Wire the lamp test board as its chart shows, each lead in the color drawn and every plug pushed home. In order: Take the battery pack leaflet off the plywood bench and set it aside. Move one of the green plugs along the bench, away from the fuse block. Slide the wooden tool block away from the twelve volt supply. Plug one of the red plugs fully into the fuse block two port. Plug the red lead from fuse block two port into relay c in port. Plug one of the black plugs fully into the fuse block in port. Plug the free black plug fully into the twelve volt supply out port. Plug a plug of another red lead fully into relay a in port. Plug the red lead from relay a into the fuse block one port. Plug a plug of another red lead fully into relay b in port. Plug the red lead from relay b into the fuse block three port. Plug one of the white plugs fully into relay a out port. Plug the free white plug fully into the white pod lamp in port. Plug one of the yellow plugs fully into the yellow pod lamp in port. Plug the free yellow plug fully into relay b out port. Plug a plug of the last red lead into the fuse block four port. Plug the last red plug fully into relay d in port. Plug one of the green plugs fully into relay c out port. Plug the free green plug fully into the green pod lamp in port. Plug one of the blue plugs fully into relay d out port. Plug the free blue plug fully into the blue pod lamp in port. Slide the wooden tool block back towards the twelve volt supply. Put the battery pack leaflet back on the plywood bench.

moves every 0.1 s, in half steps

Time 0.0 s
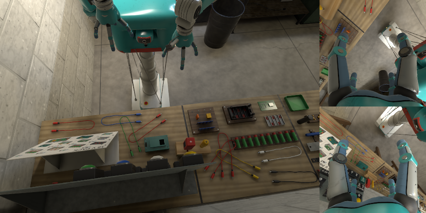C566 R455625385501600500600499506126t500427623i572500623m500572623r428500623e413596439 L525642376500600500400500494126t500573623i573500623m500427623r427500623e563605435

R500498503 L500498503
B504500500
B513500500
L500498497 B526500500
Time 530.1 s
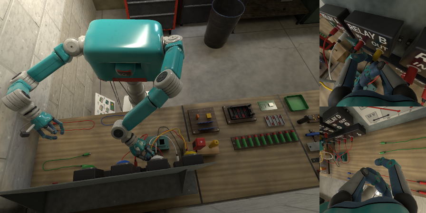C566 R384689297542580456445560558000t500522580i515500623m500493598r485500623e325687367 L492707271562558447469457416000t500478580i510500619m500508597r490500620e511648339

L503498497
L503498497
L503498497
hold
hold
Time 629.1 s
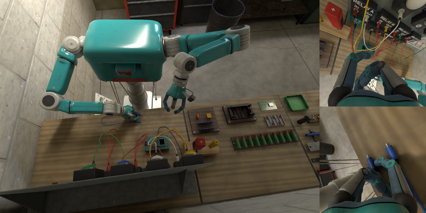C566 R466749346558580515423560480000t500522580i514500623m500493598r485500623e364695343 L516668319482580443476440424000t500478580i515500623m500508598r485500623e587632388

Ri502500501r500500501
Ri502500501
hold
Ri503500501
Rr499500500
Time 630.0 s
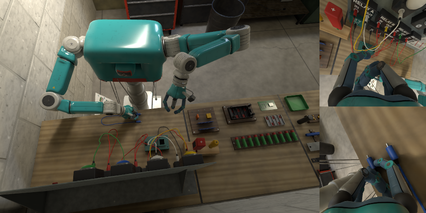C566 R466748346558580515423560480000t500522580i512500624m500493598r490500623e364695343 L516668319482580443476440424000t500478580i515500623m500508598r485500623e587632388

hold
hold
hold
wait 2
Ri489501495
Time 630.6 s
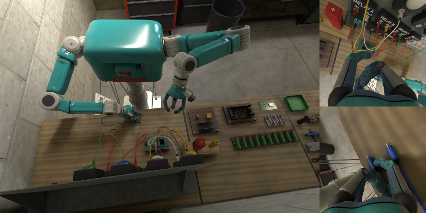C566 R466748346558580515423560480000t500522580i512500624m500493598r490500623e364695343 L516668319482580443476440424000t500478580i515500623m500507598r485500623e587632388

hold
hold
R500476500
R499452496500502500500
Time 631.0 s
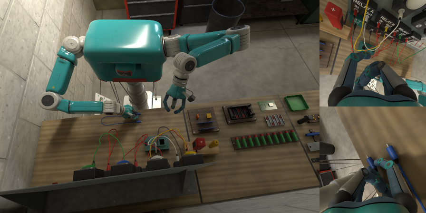C566 R466745346558580515423560480000t500522580i513500624m500493598r491500622e363694342 L516668319482580443476440424000t500478580i515500623m500508598r485500623e587632388

R490430485501510499500
R476422476504518499500
R463424472510524498500
R459430471510530498500
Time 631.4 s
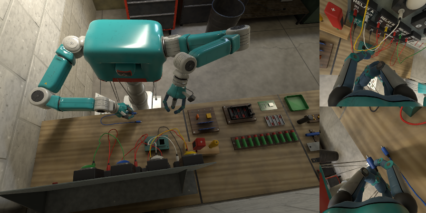C566 R460730341561579510421561495000t500522580i513500624m500493598r491500622e357686343 L516668319482580443476440424000t500478580i515500623m500507598r485500623e587632388

R456436471510532498500
R454436469510532498500
R456436468511534497500
R456434468511534497500
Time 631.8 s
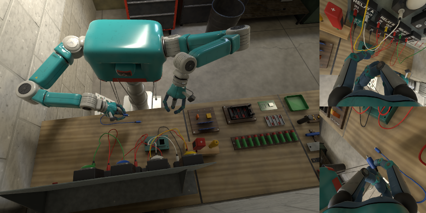C566 R451717333564577501424562519000t500522580i513500624m500493598r491500622e347678347 L516668319482580443476440424000t500478580i515500623m500507598r485500623e587632388

R457438469510532498500
R457442469510532498500e464456523
R459450468511532497500e466464523
R460460467510534496500
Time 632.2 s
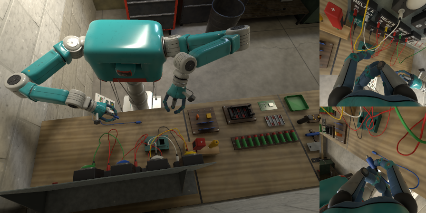C566 R443706327564577492431561539000t500522580i513500624m500493598r491500622e339670352 L516668319482580443476440424000t500478580i515500623m500508597r485500623e587632388

R464472465508534494500
R466478464507532493500
R466486464508532491500
R467490465508534491500
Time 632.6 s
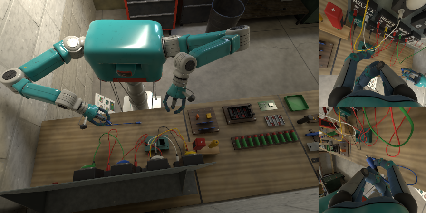C566 R434702318565574480449561560000t500522580i513500624m500493598r491500622e333667356 L516668319482580443476440424000t500478580i515500623m500507598r485500623e587632388

R468492464506534491500
R468492464506532491500
R468492464506532491500
R468492464506532491500
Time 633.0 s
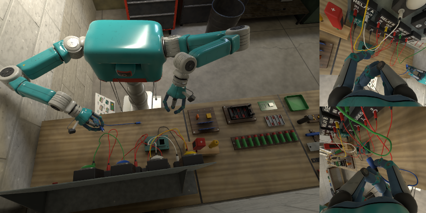C566 R427700309563571468469561573000t500522580i513500624m500493598r491500622e330667360 L516668319482580443476440424000t500478580i515500623m500508598r485500623e587632388

R468492464507532493500
R468492464507534493500
R471494458506534491500
R478498451506534491500
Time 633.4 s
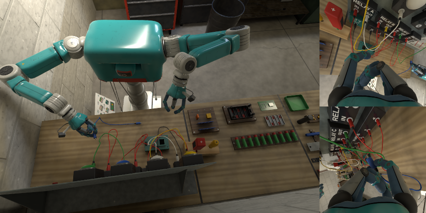C566 R421699301558569457489559580000t500522580i513500624m500492598r491500622e328667362 L516668319482580443476440424000t500478580i515500623m500507598r485500623e587632388

R492508436506530491500e521504479
R506518422503528491500
R519524418501524493500
R527524420500518494500
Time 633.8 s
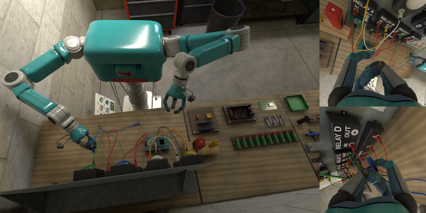C566 R422704283552567447511556582000t500522580i513500624m500493598r491500622e334670355 L516668319482580443476440424000t500478580i515500623m500507598r485500623e587632388

R530514426500510497500
R527506435
R519500452
R510498467
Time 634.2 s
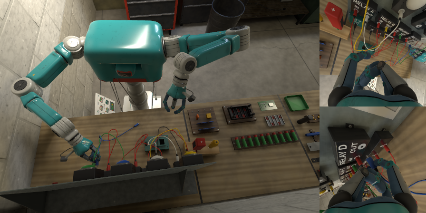C566 R427706270552567446514555582000t500522580i513500624m500492598r491500622e345673347 L516668319482580443476440424000t500478580i515500623m500508597r485500623e587632388

R503496483
R500496494
R500498500
hold
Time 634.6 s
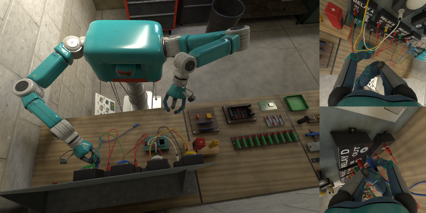C566 R428706268551567446514556582000t500522580i513500624m500493598r491500622e347673346 L516668319482580443476440424000t500478580i515500623m500507598r485500623e587632388

hold
hold
hold
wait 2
Ri486500493
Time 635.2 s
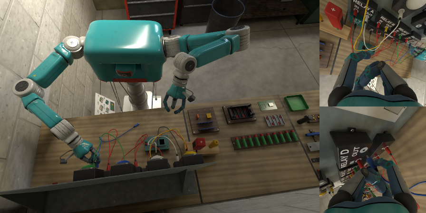C566 R427706268551567446514556582000t500522580i513500624m500493598r491500622e347673346 L516668319482580443476440424000t500478580i515500623m500508597r485500623e587632388

R501496501i483500490
hold
hold
Ri485500491
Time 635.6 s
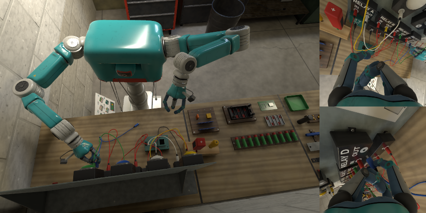C566 R428706268551567446514556582000t500522580i512500623m500493598r490500622e347673346 L516668319482580443476440424000t500478580i515500623m500507598r485500623e587632388

Rr512500493
Ri485500492
hold
hold
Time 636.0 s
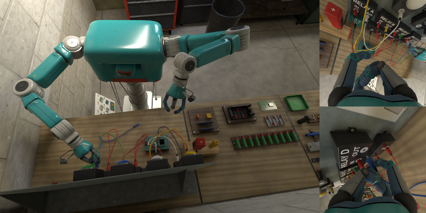C566 R428706268551567446514556582000t500522580i512500623m500493598r490500622e347673346 L516668319482580443476440424000t500478580i515500623m500508598r485500623e587632388

R499496499503502500500
R500496494
R501494493504502501500
R501494493504504501500
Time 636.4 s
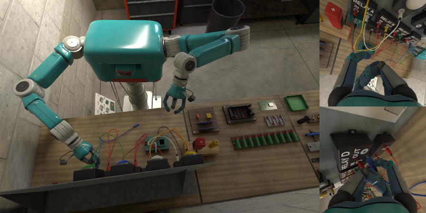C566 R428706267551568447515554583000t500522580i512500623m500492598r490500622e348673346 L516668319482580443476440424000t500478580i515500623m500507598r485500623e587632388

R500494492506504500500
R499496493506502500500
R501496493
R501496493
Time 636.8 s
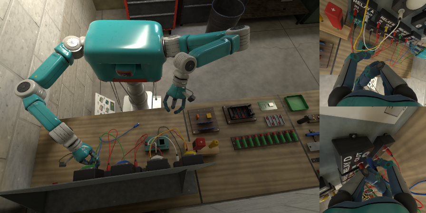C566 R428705265550570448516551585000t500522580i512500623m500493598r490500622e350673344 L516668319482580443476440424000t500478580i515500623m500507598r485500623e587632388

hold
hold
hold
R501498499
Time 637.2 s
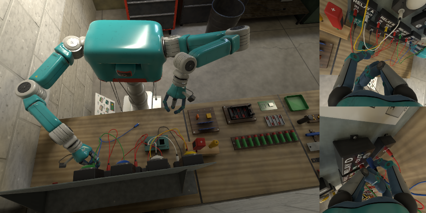C566 R428705265550570448516551585000t500522580i512500623m500493598r490500622e351673344 L516668319482580443476440424000t500478580i515500623m500508597r485500623e587632388

R500498497
hold
hold
hold
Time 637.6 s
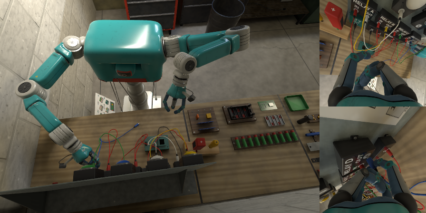C566 R428705264550570448516551585000t500522580i512500623m500493598r490500622e351673344 L516668319482580443476440424000t500478580i515500623m500507598r485500623e587632388

R500498497500502500500
R499498496501502496500
R499498496501500487500
R497500494501500479500
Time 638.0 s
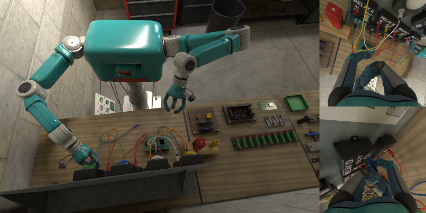C566 R428705264552568449519549585000t500522580i512500623m500493598r490500622e351674344 L516668319482580443476440424000t500478580i515500623m500508598r485500623e587632388

R497502494502500472500
R497502494505500466500
hold
R500498494499500507500
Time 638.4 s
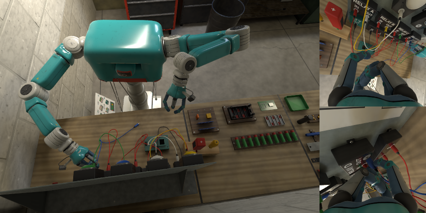C566 R427706263564559451527543586000t500522580i512500623m500492598r490500622e348680346 L516668319482580443476440424000t500478580i515500623m500507598r485500623e587632388

R504494496495500528500
R504492496495502537500
R503494494496502530500
hold
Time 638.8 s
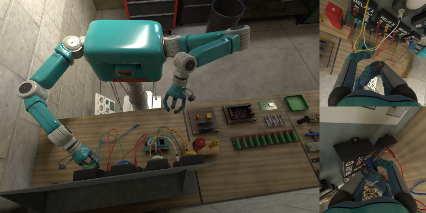C566 R428706263551569449518550585000t500522580i512500623m500493598r490500622e352673344 L516668319482580443476440424000t500478580i515500623m500507598r485500623e587632388

R501498496499500504500
hold
hold
R499496496i505500500m500491491r491500500
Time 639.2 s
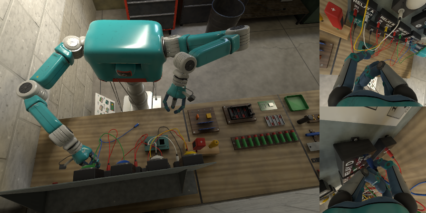C566 R428706263549570449516550585000t500522580i512500623m500493598r490500622e352673343 L516668319482580443476440424000t500478580i515500623m500508597r485500623e587632388

Ri508500500m500491489
Ri510500500r491500499
Ri506500500r493500500
Ri500500501r499500501
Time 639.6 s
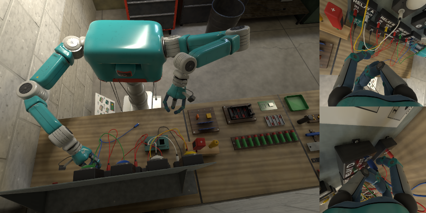C566 R428706262549570448517551585000t500522580i519500623m500493598r482500621e353673343 L516668318482580443476440424000t500478580i515500623m500507598r485500623e587632388

Ri497500500r502500502
hold
hold
hold
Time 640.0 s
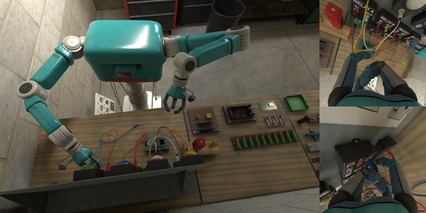C566 R428706262549570448517551585000t500522580i517500623m500493598r483500623e353673343 L516668319482580443476440424000t500478580i515500623m500508598r485500623e587632388

R502500510499502501500
R500502517497506500500
R499500518497506500500e483492509
R499500516497504500500e489492506 Le500496500
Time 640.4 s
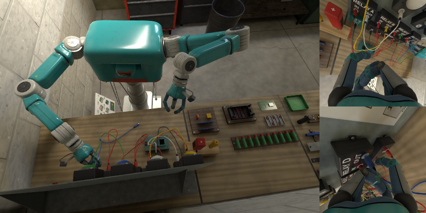C566 R428706265547569446519552583000t500522580i517500623m500493598r483500623e351672344 L516668319482580443476440424000t500478580i515500623m500507598r485500623e587633388

hold
hold
hold
hold
Ri491500500r509500500
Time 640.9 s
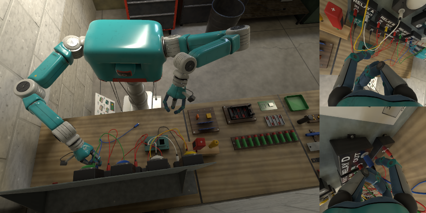C566 R428706265547569445520552583000t500522580i517500623m500493598r483500623e350672345 L516668319482580443476440424000t500478580i515500623m500508598r485500623e587632388

R500496503i481500490r518500490
Ri481500489r519500489
Ri482500488r518500488
Ri483500488r517500488
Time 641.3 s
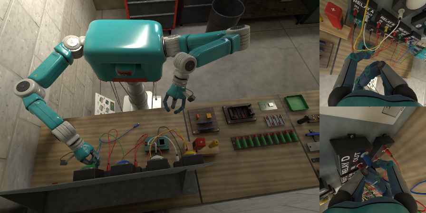C566 R428706266547569445520552583000t500522580i508500620m500493597r492500620e350672345 L516668319482580443476440424000t500478580i515500623m500508598r485500623e587632388

hold
hold
hold
hold
